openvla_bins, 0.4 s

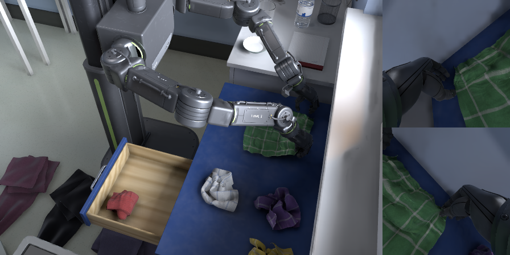R 373 76 1301, 3 64 77, 98 13 -14, 0, tips 12 33 106, 16 44 106, 5 42 107, -11 38 102, -23 40 91. L 435 -69 1440, 3 64 77, -97 -16 17, 32, tips 13 -17 104, 18 -61 105, 3 -61 105, -11 -62 102, -23 -63 92. Base. Camera 1217, -3 -64 -77

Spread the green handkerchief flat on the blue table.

128 128 128 128 128 128 0 128 128 128 128 128 128 128 128 128 128 128 128 128 128 128 129 124 119 128 129 129 101 128 128 128 128 128 128 128 128 128 128 128 128 128 128 128 128 128 128
